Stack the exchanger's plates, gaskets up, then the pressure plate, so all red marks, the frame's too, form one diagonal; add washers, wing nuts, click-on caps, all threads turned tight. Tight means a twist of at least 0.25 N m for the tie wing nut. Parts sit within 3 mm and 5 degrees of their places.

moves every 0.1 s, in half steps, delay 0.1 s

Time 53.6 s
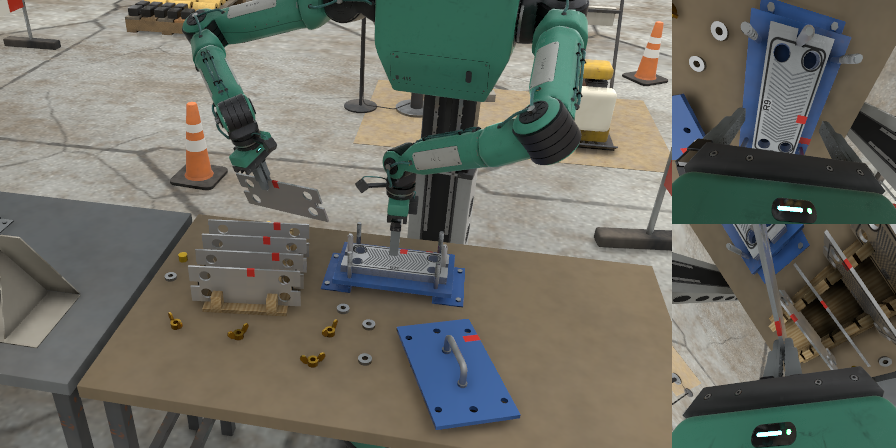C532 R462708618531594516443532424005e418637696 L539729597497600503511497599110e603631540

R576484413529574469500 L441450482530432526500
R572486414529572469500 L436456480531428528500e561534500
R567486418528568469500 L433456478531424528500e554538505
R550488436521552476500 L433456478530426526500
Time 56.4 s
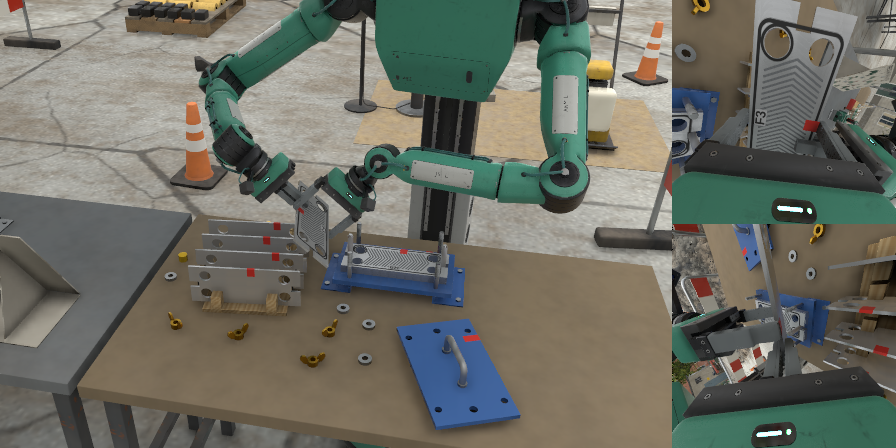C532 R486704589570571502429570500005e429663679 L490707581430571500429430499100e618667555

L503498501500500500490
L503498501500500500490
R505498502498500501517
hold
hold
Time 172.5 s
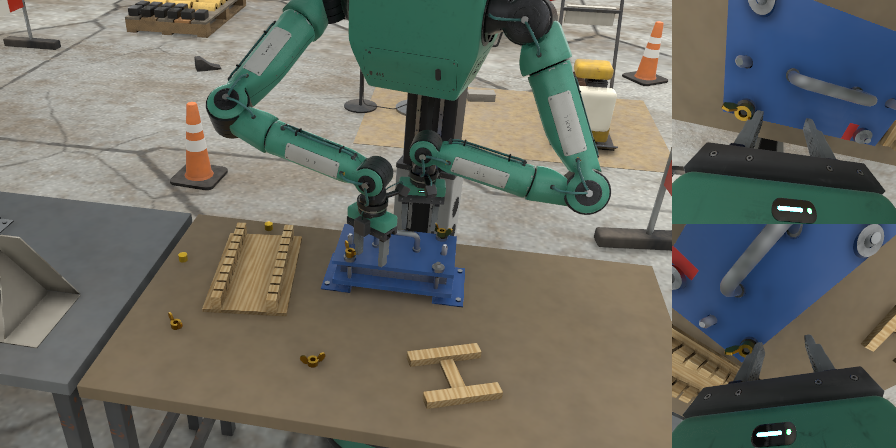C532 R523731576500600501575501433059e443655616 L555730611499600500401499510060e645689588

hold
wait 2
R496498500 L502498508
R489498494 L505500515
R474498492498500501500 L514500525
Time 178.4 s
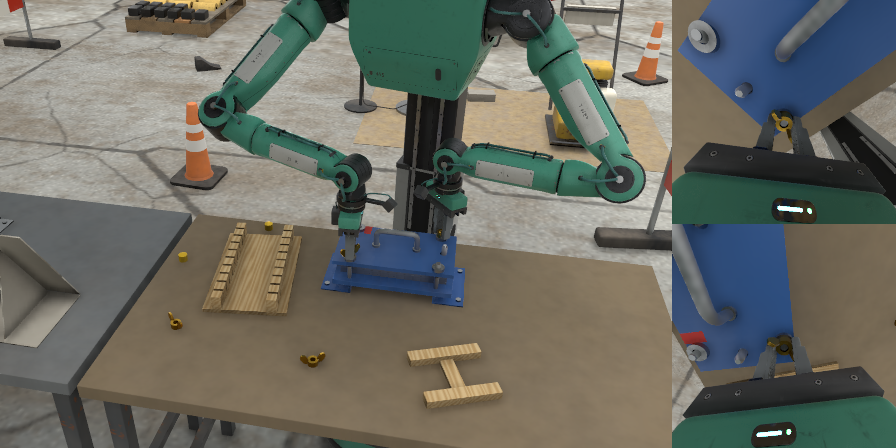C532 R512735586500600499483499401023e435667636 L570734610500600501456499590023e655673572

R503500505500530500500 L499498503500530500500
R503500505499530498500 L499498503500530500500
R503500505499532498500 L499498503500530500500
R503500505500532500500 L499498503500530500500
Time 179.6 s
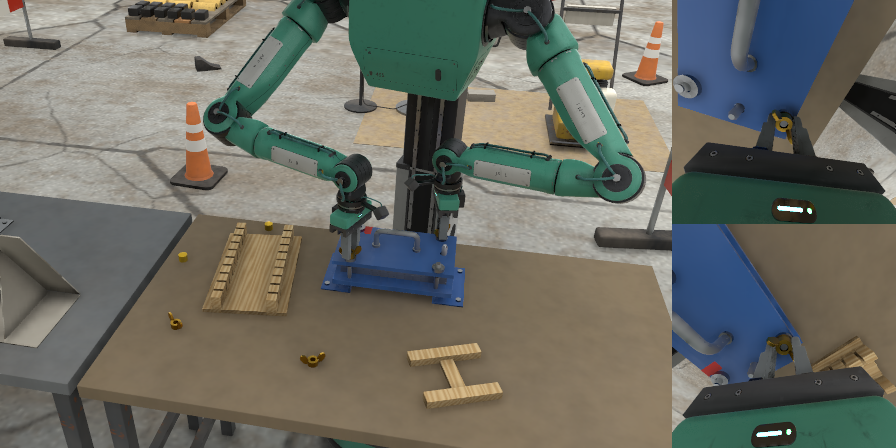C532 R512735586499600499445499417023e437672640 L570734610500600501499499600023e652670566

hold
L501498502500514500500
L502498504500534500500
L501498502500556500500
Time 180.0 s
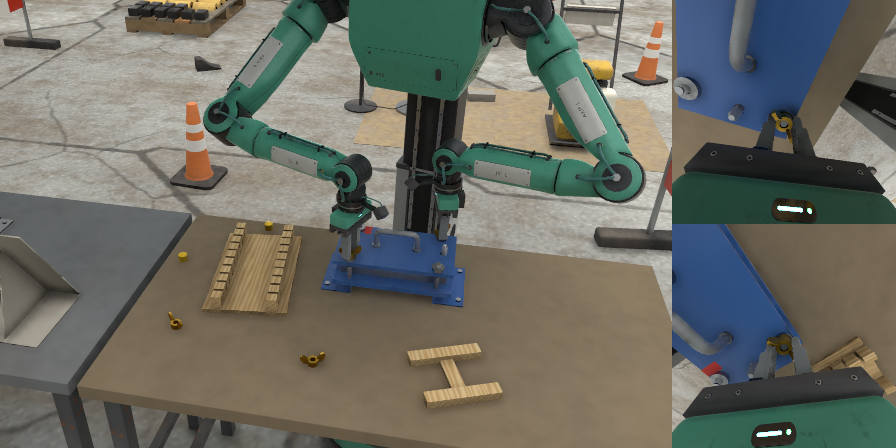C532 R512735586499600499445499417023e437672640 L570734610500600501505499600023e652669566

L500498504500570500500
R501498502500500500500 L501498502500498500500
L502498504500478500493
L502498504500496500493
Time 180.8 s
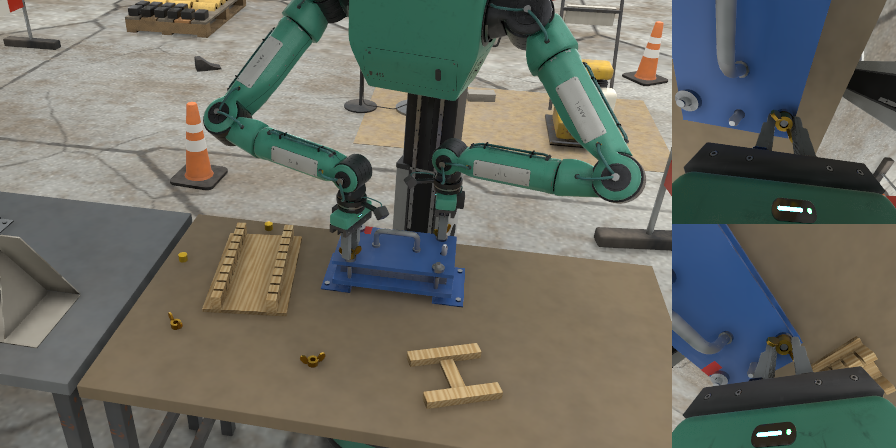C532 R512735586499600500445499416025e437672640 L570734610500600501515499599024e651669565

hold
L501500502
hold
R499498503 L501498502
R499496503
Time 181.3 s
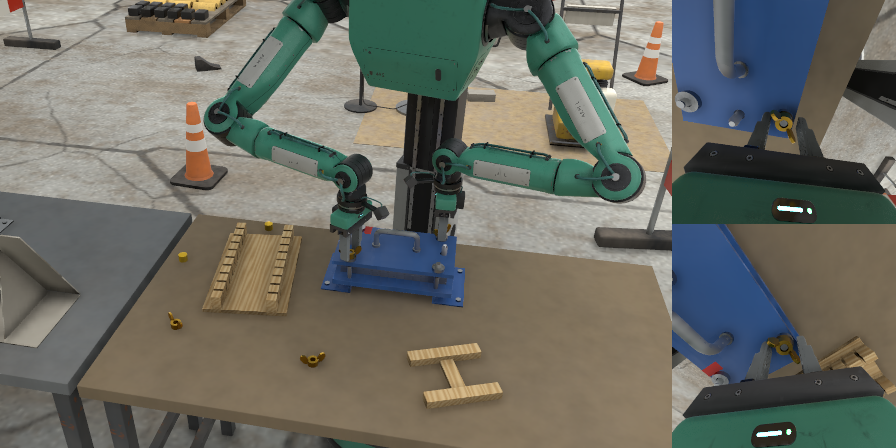C532 R512735586499600500444499417038e437672640 L570734610500600501516499599038e651669565

R499478503 L499478503
R499454503 L498454501e495486485
R470446492 L484432483e485480472
R429454480 L464426459500498500500e469476461
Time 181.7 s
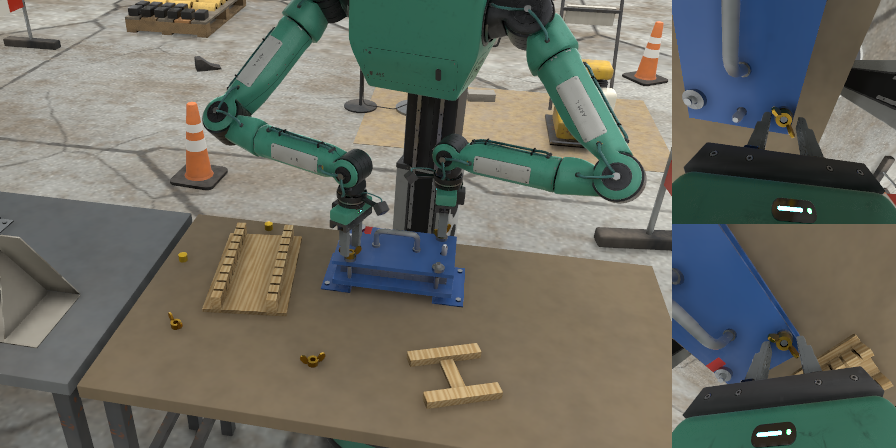C532 R512730586499600500444499417038e436671639 L570730610500600501516499599038e651667563

R395472467500504500500 L439442434500496500500
R384492463500508500500 L422468417500492500500
R379508461500510500500 L416492409500490500500
R381514462500510500500 L415506407500490500500
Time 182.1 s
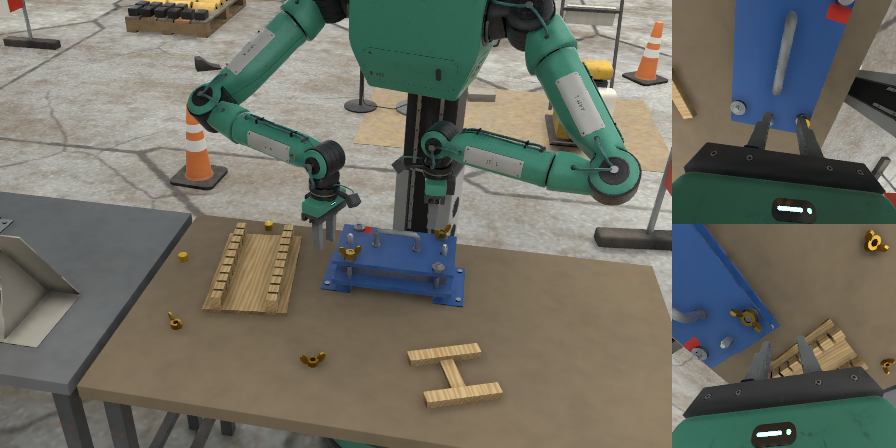C532 R493724579499600500442499419038e426663643 L559719597500600501513499599038e643663556

R381518462498510501500 L418514408500490500500
R381520462498510501500 L418518408498488501500
R381524462500508500500 L418522408498488501500e437496483
R382526460500510500500 L418526408498490501500e433496484
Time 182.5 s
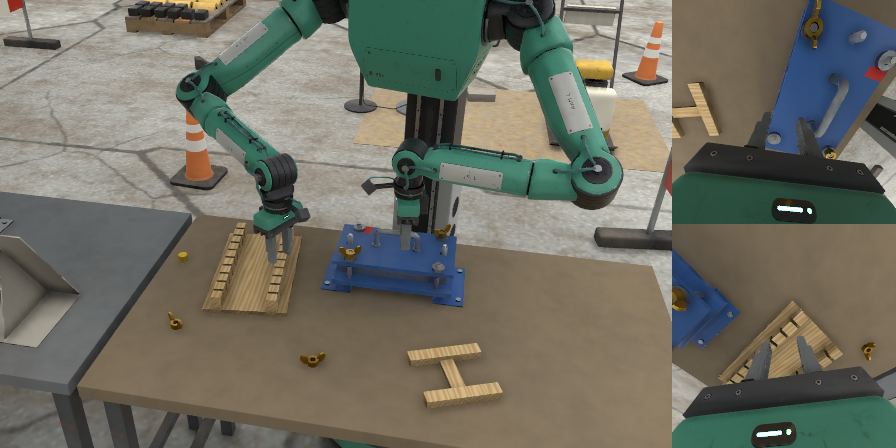C532 R468728571499600500436500423038e420658649 L541721577500600502506498600038e631662551

R383530461498510501500 L420530407498490501500e431498488
R384534463499510503504 L421534409498488501500
R384536463499510503500 L421536411498488501500
R388538463500510500500 L422538413498490501504
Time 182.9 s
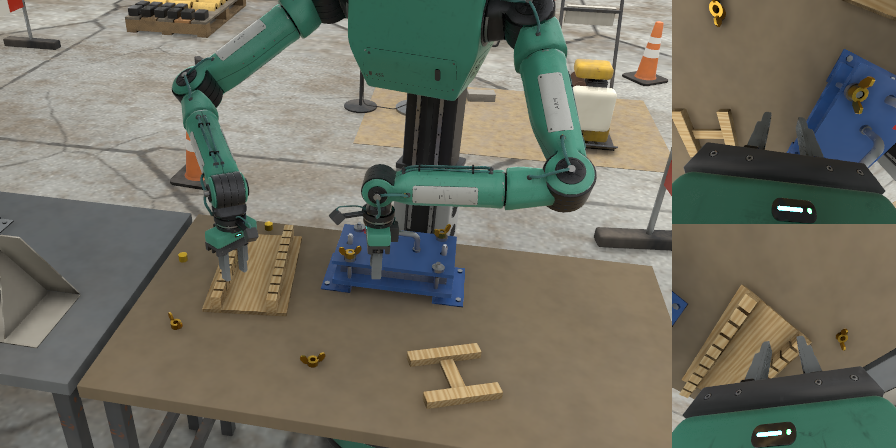C532 R443735562500600500431500428042e418656649 L523728557500600502497498600038e616662548

R391546464500510500500 L421542411499490503500
R397552464498508501500 L422546413498490501500
R421552472499508503500 L426552415498490501500
R450546483499506503500 L429556418498488501500
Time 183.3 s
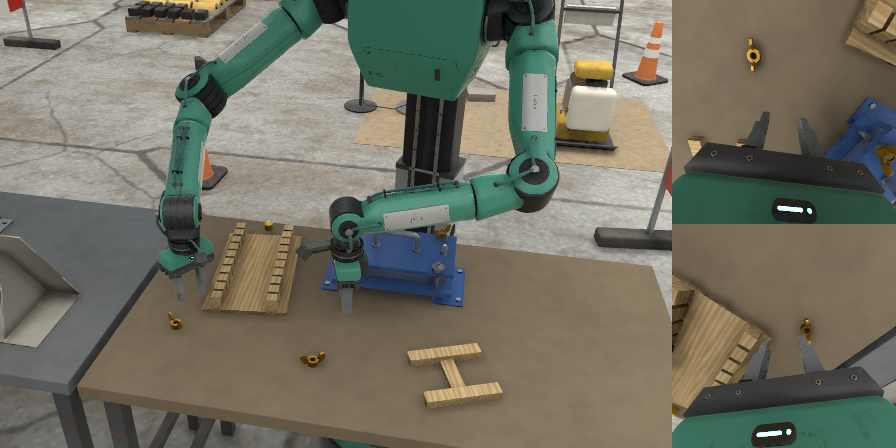C532 R419745554500600501426501432042e422657642 L506737538500600502490498599042e598663550

R479532492 L441560430498490501500
R496514500 L455558450496492502500
L477540473
L494520492
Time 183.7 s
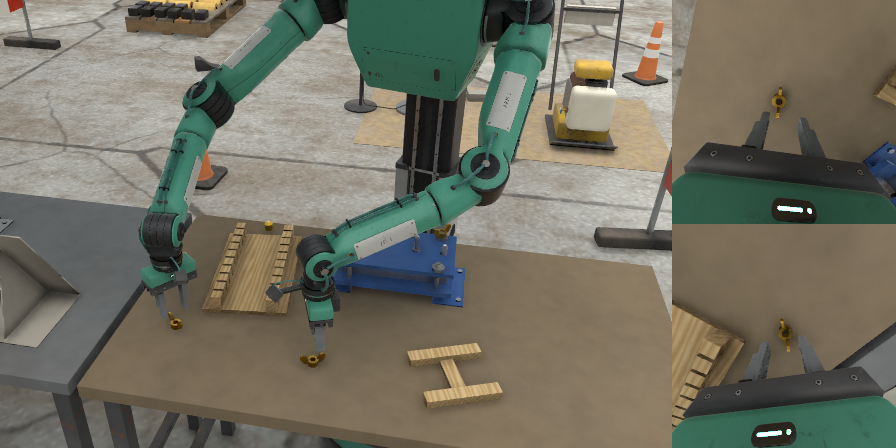C532 R412752552500600500425500434042e427659637 L492750523500600502482498598042e573663558

L504508498498500501500
hold
hold
hold
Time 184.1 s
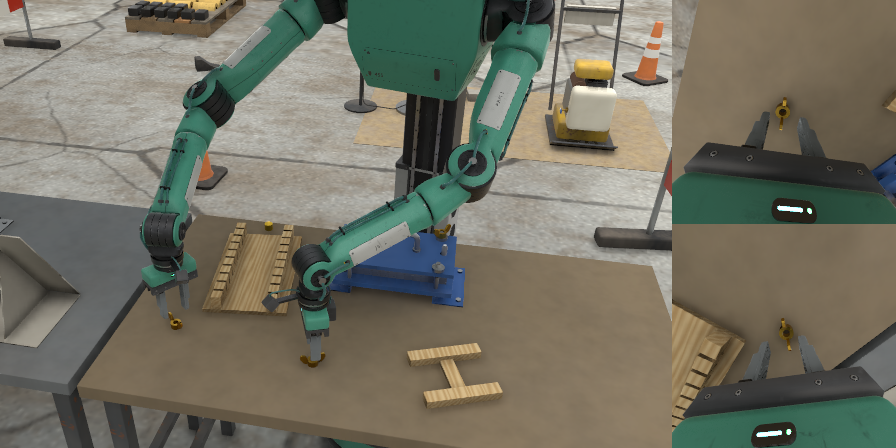C532 R412752552499600500425500434042e427659637 L492752522500600501482499598042e572663558

hold
hold
L505496502
R507494501 L508496503
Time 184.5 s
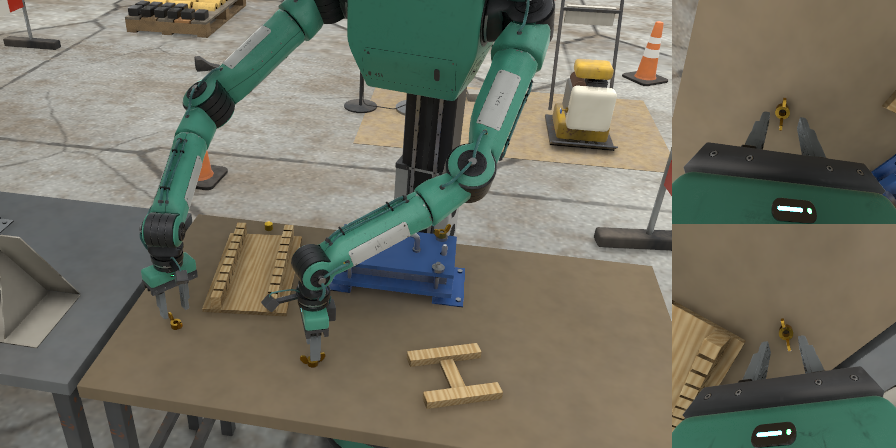C532 R412752552499600500425500434042e427659637 L491752522500600501482499598042e572663558

hold
hold
hold
R503488501 L500500500500498500500
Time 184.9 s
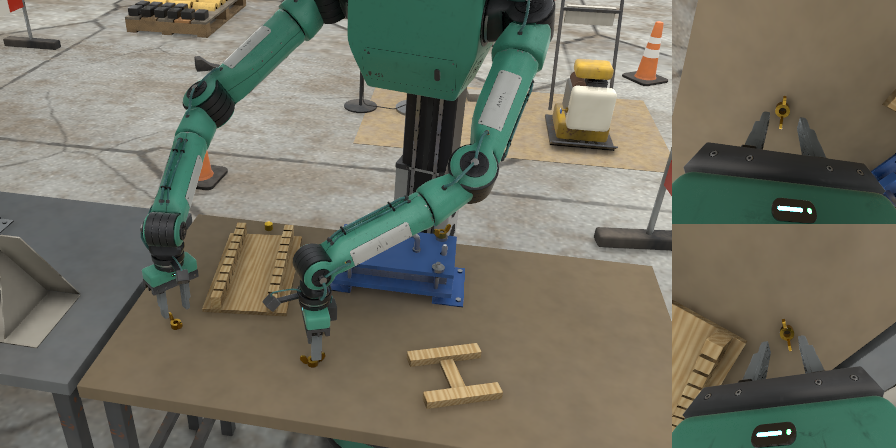C532 R413752552499600500425500434042e427659637 L492752522500600501482499598042e573663558

R503482501 L499508498
R503488497 L497524499500496500500
R502506495500498500500 L497540499500494500500
R501528493500496500500 L500538500
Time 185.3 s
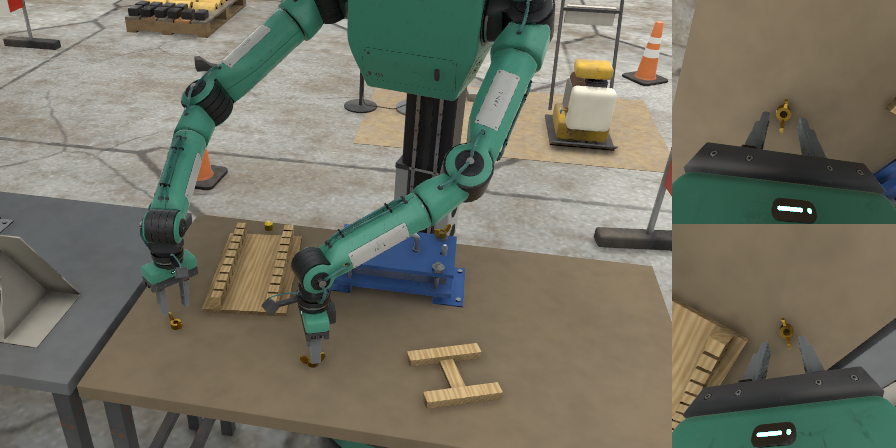C532 R413750552499600500425500434042e426658637 L491755522500600501480499598042e569663560

R502546495 L503526501498496501460
R504546498501496502500 L503512501498498501460
R504536500 L503504503500500500467
R503520501 L504502505500500500500
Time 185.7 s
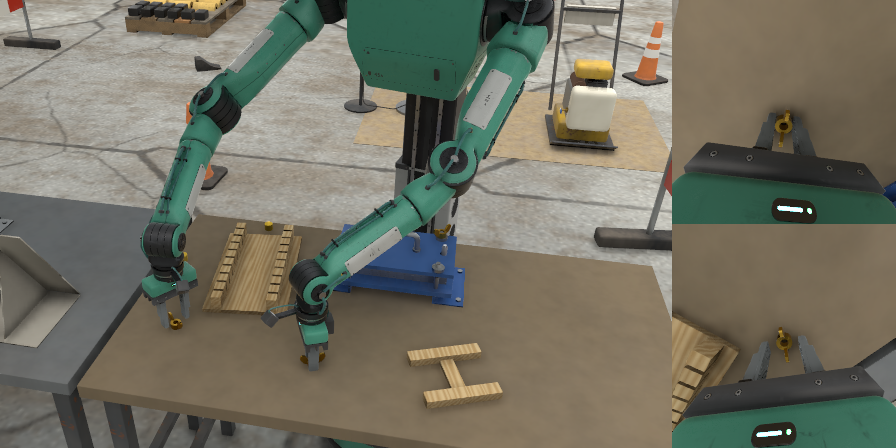C532 R413759550499600501427500432042e434662631 L490761521500600501478499597023e562664565

R501508502500500500460
R500500500500500500460
R500500500500500500460
R500498500498500501477
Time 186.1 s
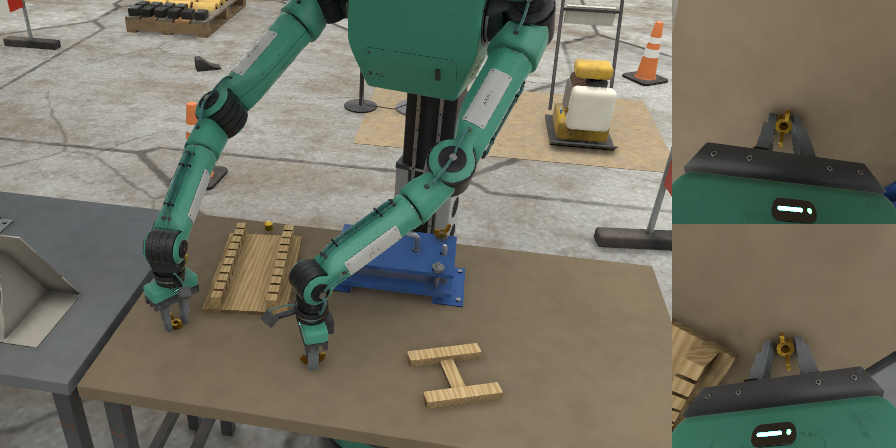C532 R413761550500600501427501432023e435662630 L490761521500600501477499597023e562664565

L504498505
L504480505
L507458506e533492472
R502488504 L523440516500498500500e569494453
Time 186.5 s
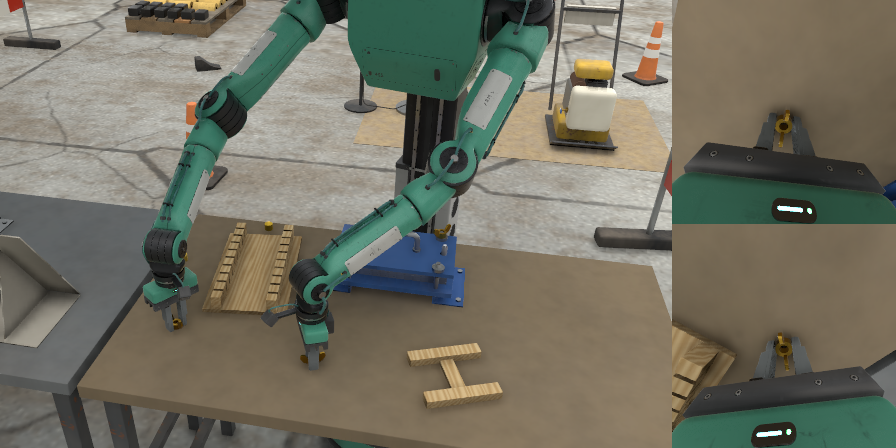C532 R413761550500600501427500432023e435662630 L490760522500600501478499597023e564664564

R502476504e487488501 L542436529501496502500
R509450505e469478514 L566438547501488502500
R521420512500498500500 L587446564502476499500
R548416533500492500500 L599454576502466499500
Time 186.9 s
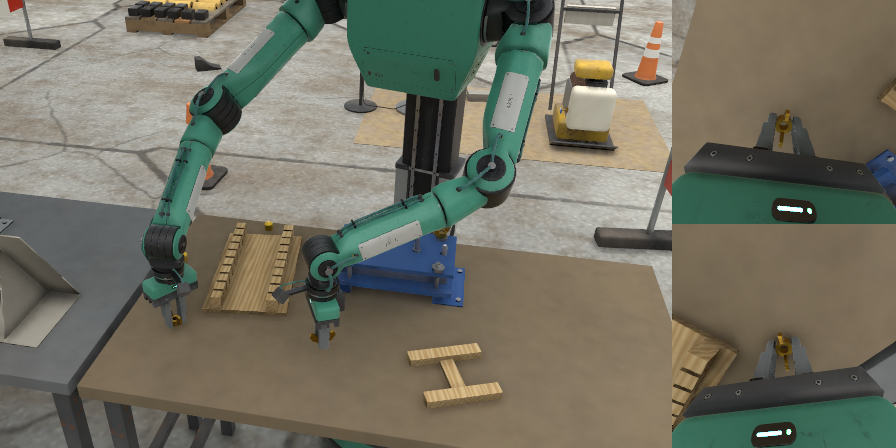C532 R413757550499600500427500432023e431660633 L498748527499600500474500596023e584664554

R576428551500484500500 L600458579502458499500
R600448564502474499500 L602460578502454499500
R606460568502464499500 L601462575502454499500
R609466569502460499500e475490542 L603464576502454499500e605506513
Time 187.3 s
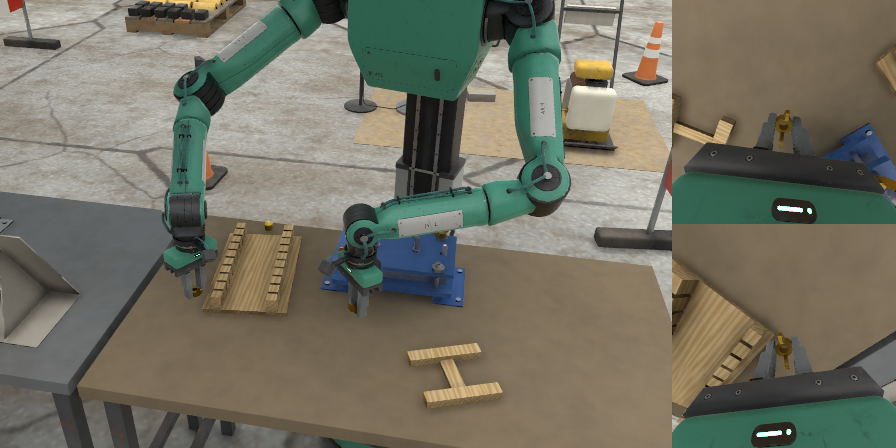C532 R426742559498600500435499424023e419656647 L518739542500600500448499585023e610667552

R609468569502458499500e480490533 L601464577502452499500
R610470571501458497500e488494526 L601464577500452500500
R610474571502458499500 L601464577500454500500
R610476572502458499500 L602468578502454499500
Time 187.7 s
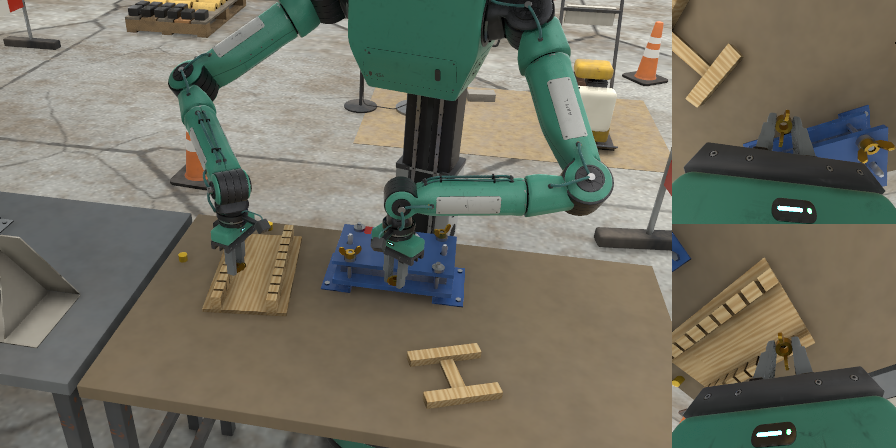C532 R448736573499600500459500409023e414654656 L539731558499600500423499563023e632669556

R610476571500458500500 L600472579502454499500
R609476569500458500500 L586480566500460500500
R609480569502458499500 L565490549500472500500
R609482569502458499500 L538498529502484499500
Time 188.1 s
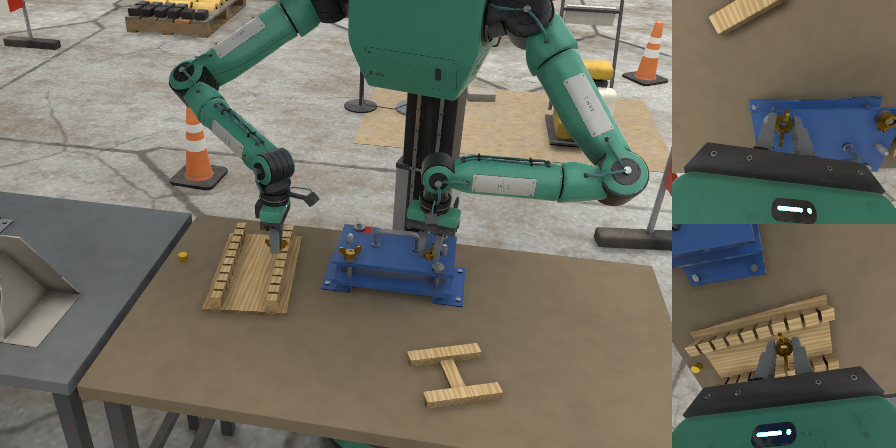C532 R471731588498600500489500401023e414655658 L559725573499600500407499536023e652668565

R607482570502458499500 L515500513502492499500
R607482570500460500500e523520469 L503500503
R607484570500460500500
R608486571500458500500
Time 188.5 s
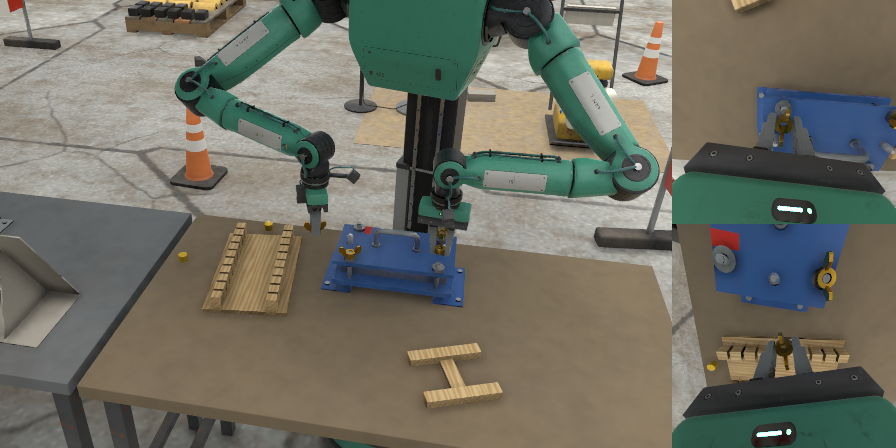C532 R493727602499600500519500402023e418659654 L564725577500600501404499528023e657667567

R605490570502460499500
R587494559502468499500
R563502541500476500500
R535504523500486500500
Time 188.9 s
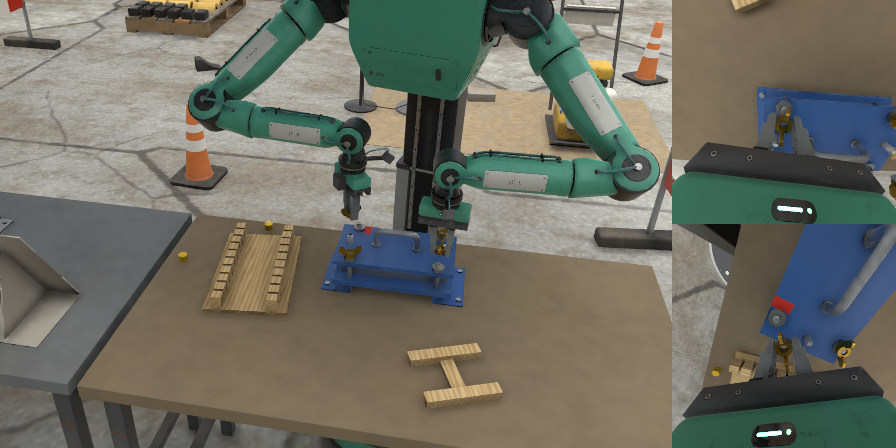C532 R514725616499600500545501411023e428666646 L564725577500600501404499529023e657667567

hold
hold
hold
hold
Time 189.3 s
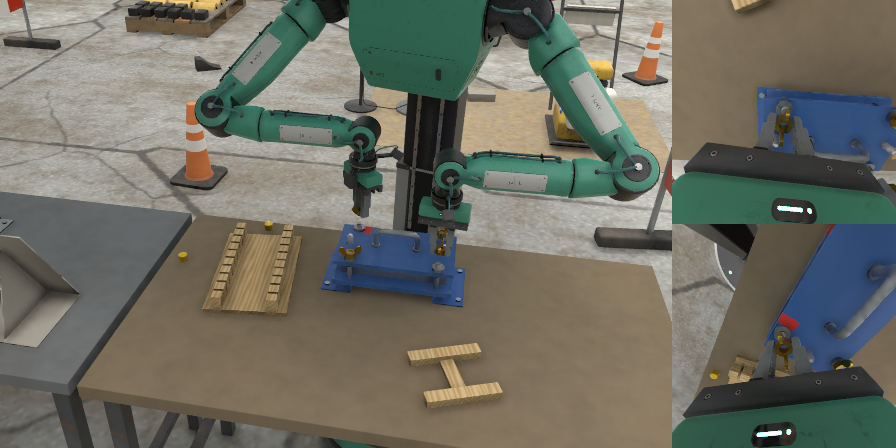C532 R519726618499600500551501414023e431669644 L564725577500600501404499529023e657667567

L499498503
R499502503 L497498503
hold
hold
R499498503
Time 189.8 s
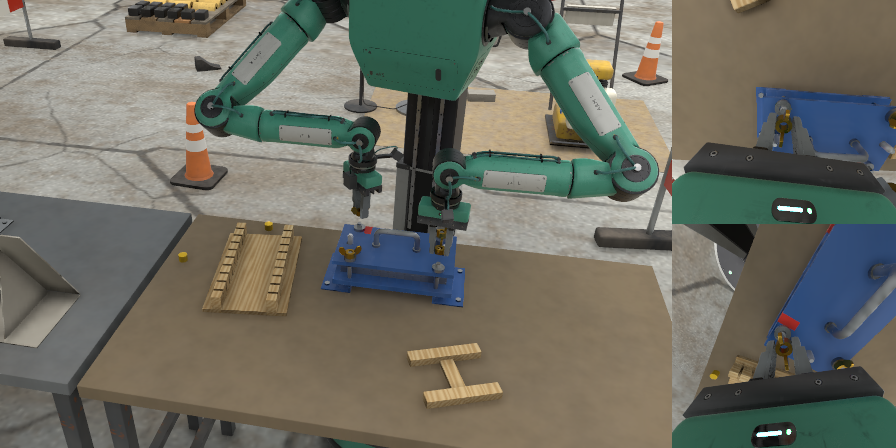C532 R519726618499600500551501414023e431669644 L563725577500600501404499529023e656667567

hold
R499500503 L501500502
R499508503 L500508500
R499518503 L500518500
R499528503500498500500 L500528500
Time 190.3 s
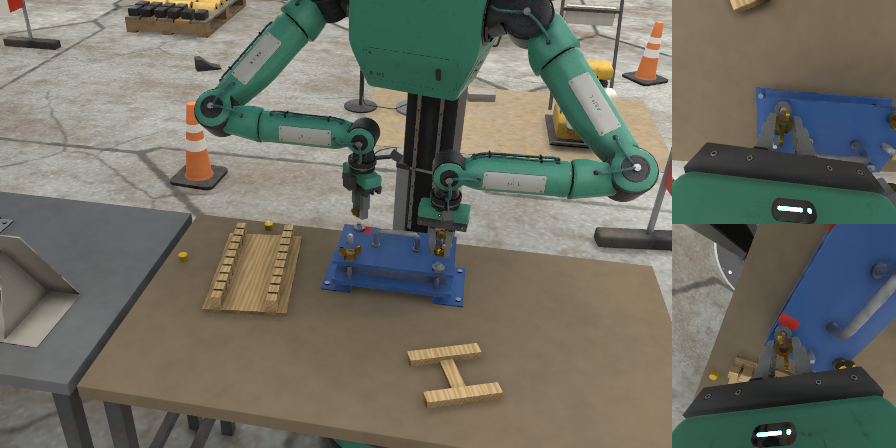C532 R518727618499600500550501414023e430669645 L563727576500600501404499529023e656668567

R499532503 L500532500
R501528502 L500528500e496504500
R501518502 L498518501
R501510502 L499508503
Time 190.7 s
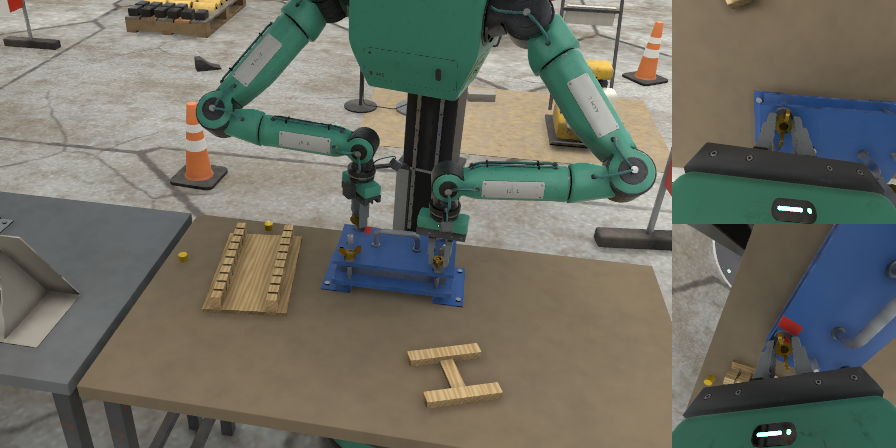C532 R518733618498600500551501414023e431670646 L563733576500600501404499529023e656669568

R501510502499500498500
hold
hold
R501504502 L499504503500518500500
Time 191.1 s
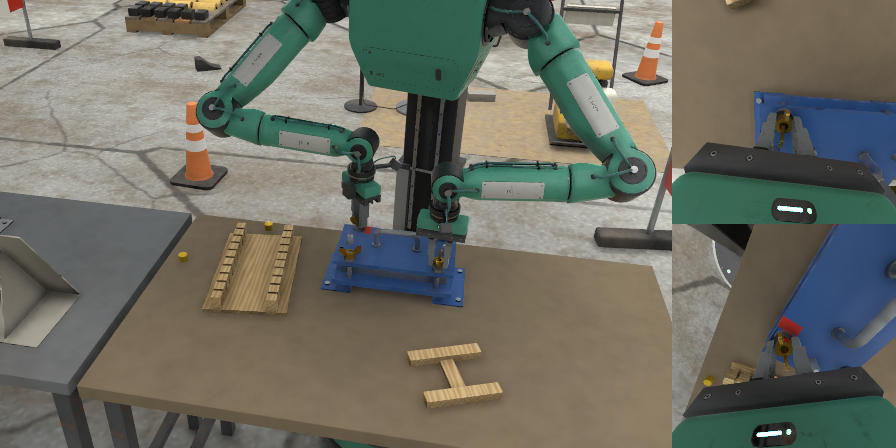C532 R518733618499600500551501414023e431670646 L563733576500600501404499529023e656669568

R501498502 L499504503500542500500
R502496504 L497504503500574500500
R500494504 L497504503500598500500
R500498504 L498504505500612500500e485466463
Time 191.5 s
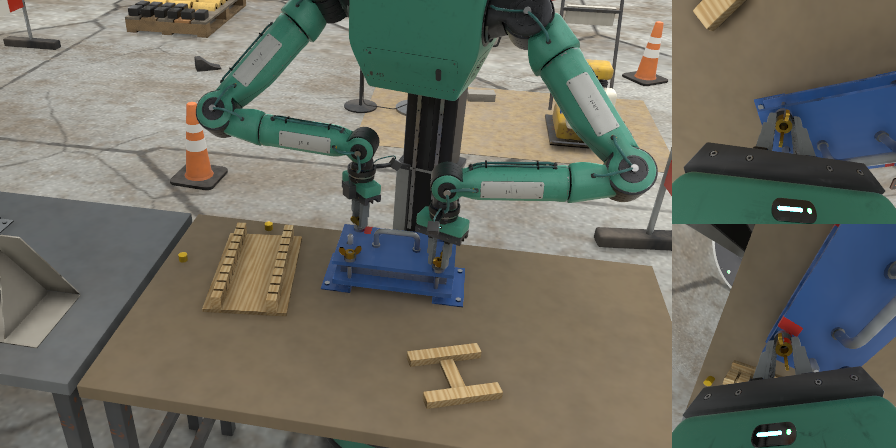C532 R519733619499600500551501414023e431670646 L563733576500600501421499562023e655667566

R499504503 L498504505498616501500
R499508503 L498504505500618500500
R499508503 L498502505500616500500
L500502504500602500500
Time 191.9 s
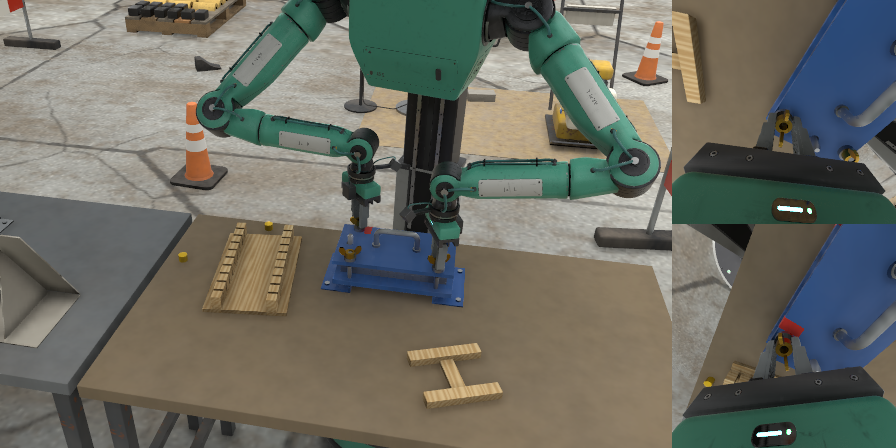C532 R518734619499600500551501414023e431670647 L563733576500600501493499600023e653660559

L500500504500580500500
L500496504500548500500
L500492504500522500500e492488488
hold
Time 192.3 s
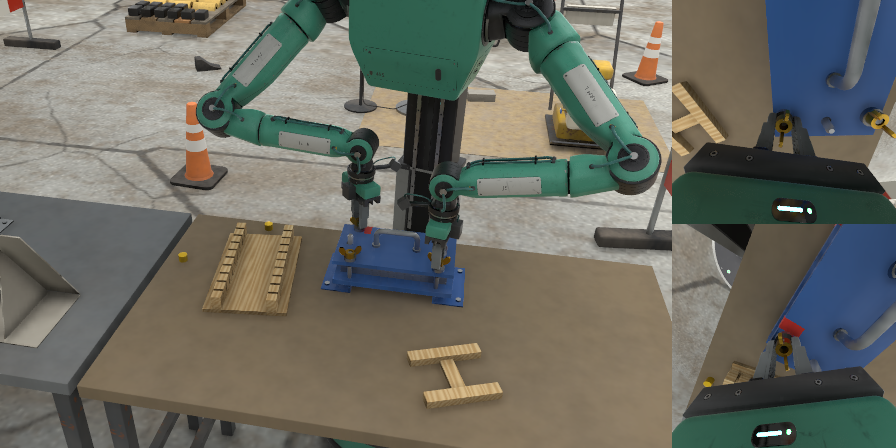C532 R518734619499600500551501414023e431670647 L563733577500600501540499592023e651656554

hold
hold
R501502502500520500500
R501504502500542500500
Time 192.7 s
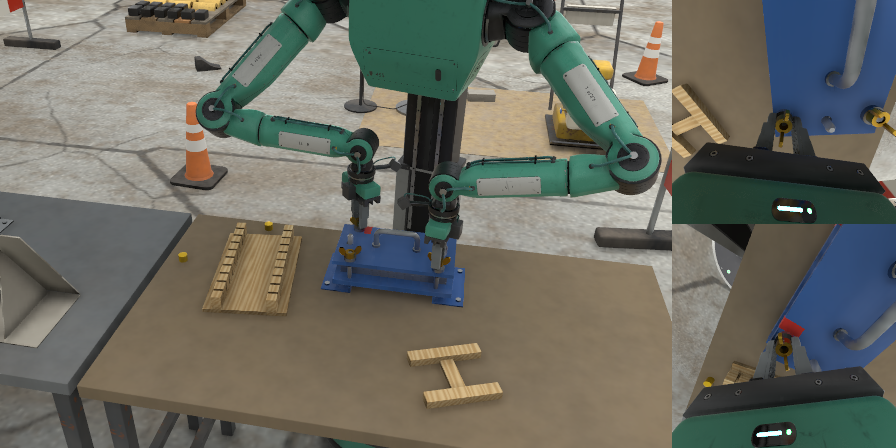C532 R518734619499600500550501414023e431671647 L563733577500600501541499591023e651655554

R501504502499572498500
R501504502499598498500
R501504502500614500500
R501504502500616500500
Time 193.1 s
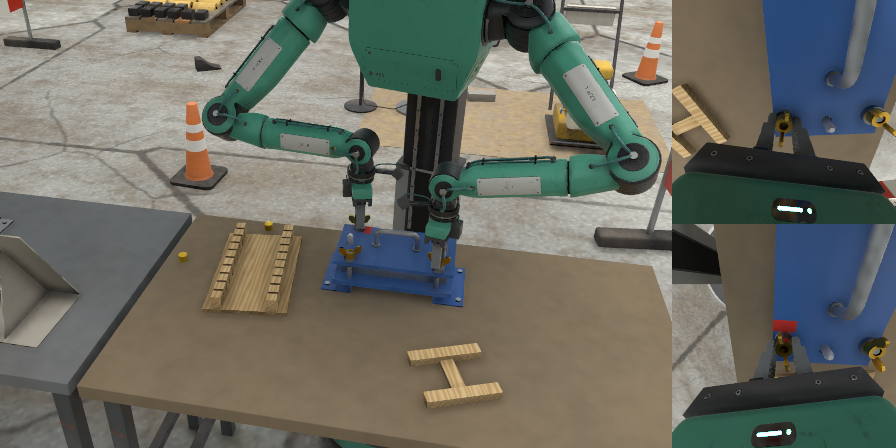C532 R518734619499600500496500400023e433676654 L563733577500600501541499591023e651655554

R501504502499618498500
R501504502499616498500
R501502502499602498500e534534550
R501500502500582500500
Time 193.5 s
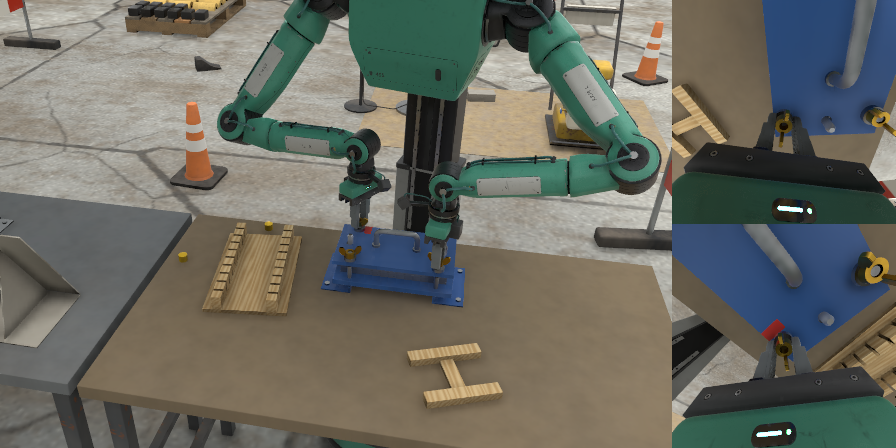C532 R518734619499600500419499441023e442688670 L563733577500600501541499591023e651655554

R501496502500548500500
R502492504499520498500
R502492504499506498500
hold
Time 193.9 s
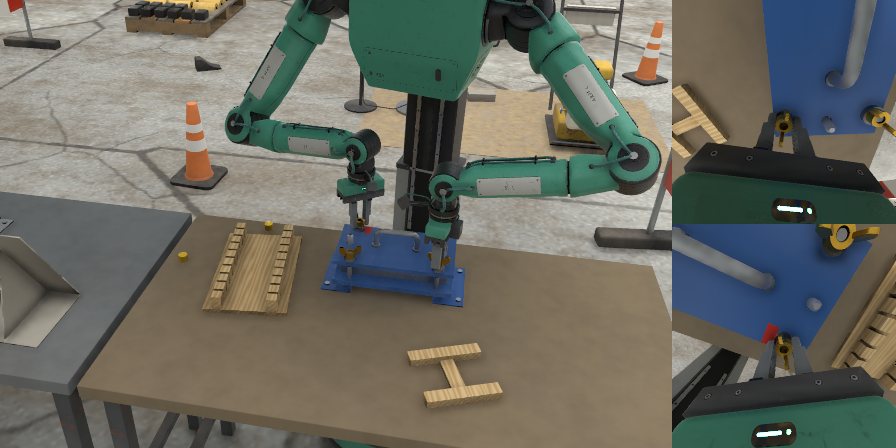C532 R518734619499600500408499460023e444690673 L563733577500600501541499591023e651655554

hold
R500498504500500500500 L500498504
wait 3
R499498503 L499498503
hold
hold
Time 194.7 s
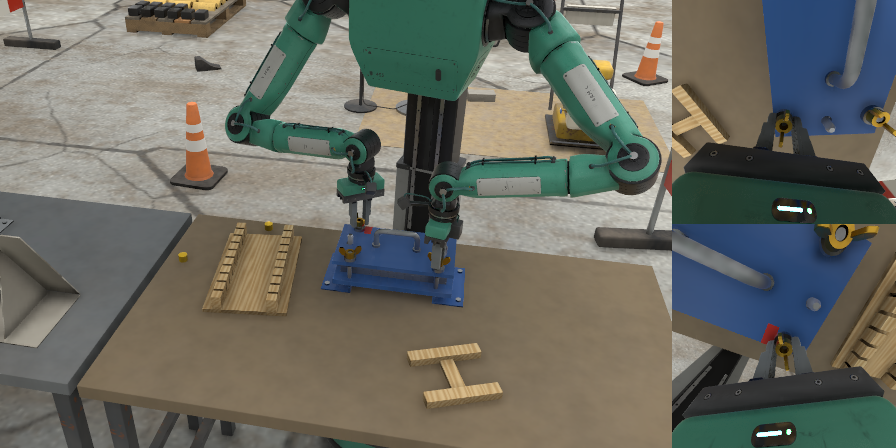C532 R518734619499600500408499460023e444690673 L563733577500600501541499591023e651655554

hold
R499498503500500500537 L499498503500500500537
hold
hold
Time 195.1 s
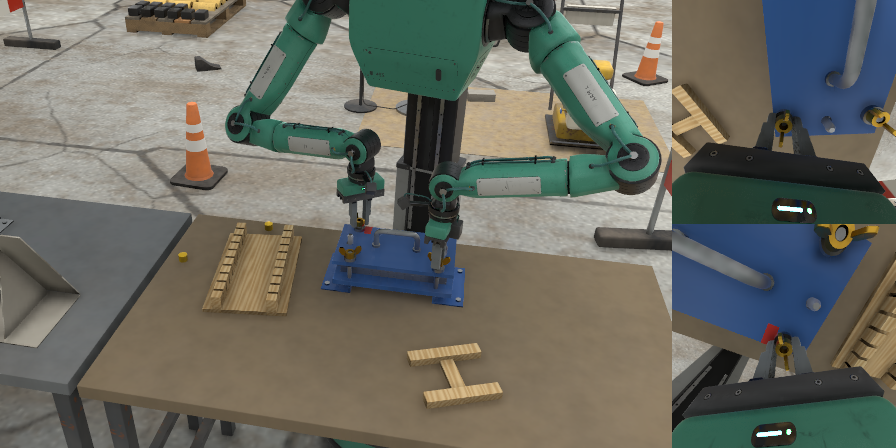C532 R518734619499600500408499460024e444690673 L563733577500600501541499591033e650655554

hold
R501500502
hold
hold
R503492505 L500492500
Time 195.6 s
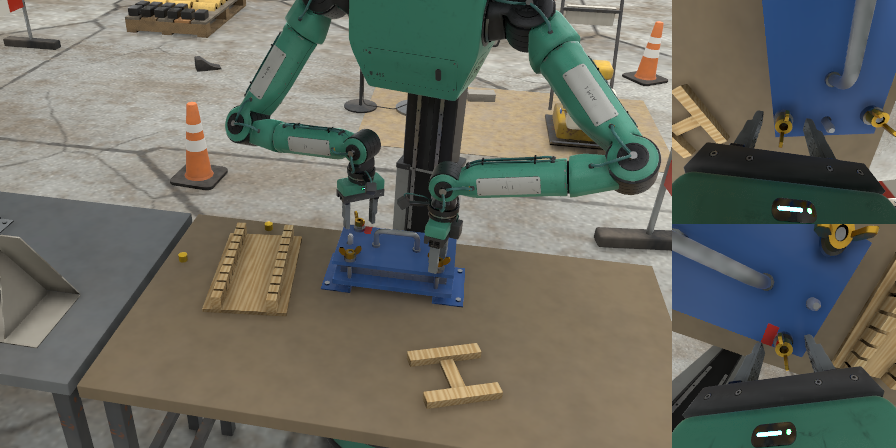C532 R518734619499600500408499460060e444690673 L563733577500600501541499591060e650655554

R508484507 L497484495
R509480511500498500500 L501480488500498500500
R508482518500492500500 L510482484500494500500
R505488531500486500500 L518488476498486501500
